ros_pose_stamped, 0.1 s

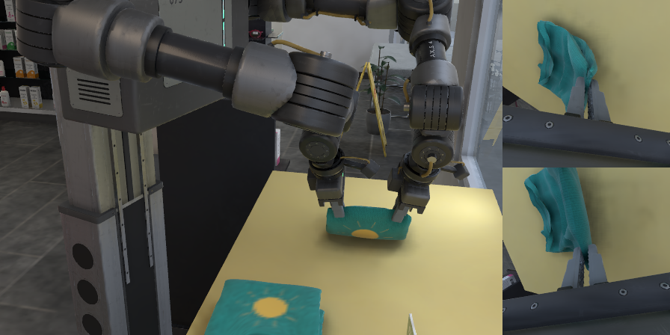R 345 180 901, 4 44 -90, 31 -86 -41, 8. L 457 221 900, -31 30 -90, 32 -86 -40, 7. Base. Camera 725 -833 1432, -47 80 -38, 86 50 0
right_pose: {position: {x: 0.3452, y: 0.1799, z: 0.9014}, orientation: {x: -0.962, y: -0.148, z: -0.056, w: 0.221}}
right_gripper: {position: 0.0085}
left_pose: {position: {x: 0.4574, y: 0.2215, z: 0.9003}, orientation: {x: -0.956, y: -0.191, z: 0.127, w: 0.185}}
left_gripper: {position: 0.0069}
base: {forward: 0.0000, left: 0.0000, turn_left: 0.000}

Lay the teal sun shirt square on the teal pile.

right_pose: {position: {x: 0.3444, y: 0.1825, z: 0.9224}, orientation: {x: -0.967, y: -0.152, z: -0.062, w: 0.195}}
right_gripper: {position: 0.0083}
left_pose: {position: {x: 0.4566, y: 0.2235, z: 0.9215}, orientation: {x: -0.961, y: -0.189, z: 0.122, w: 0.159}}
left_gripper: {position: 0.0044}
